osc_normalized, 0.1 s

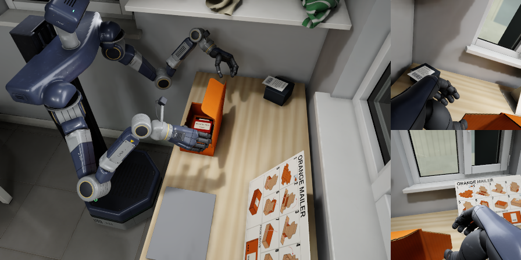R 580 -160 1030, 41 60 -69, 90 -37 21, 42, tips 15 19 124, 21 75 125, 4 77 126, -13 77 122, -28 79 109. L 618 236 1013, 28 -76 -59, -94 -34 0, 41, tips 15 -19 124, 21 -75 125, 4 -75 125, -13 -76 121, -28 -78 109. Base. Camera 723 -834 1872, -15 63 -76, 97 22 -1

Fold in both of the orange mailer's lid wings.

[0.064, -0.020, -0.025, 0.090, 0.055, 0.027, 0.14, 0.001, -0.007, 0.001, 0.000, 0.000, 0.000, 0.003, -0.009, 0.002, 0.000, -0.006, 0.000, 0.000, 0.000, 0.000, 0.000, 0.000, 0.000, 0.000, 0.000, 0.000, 0.13, 0.000, 0.000, 0.000, 0.000, 0.000, 0.000, 0.000, 0.000, 0.000, 0.000, 0.000, 0.000, 0.000, 0.000, 0.000, 0.000, 0.000, 0.000]
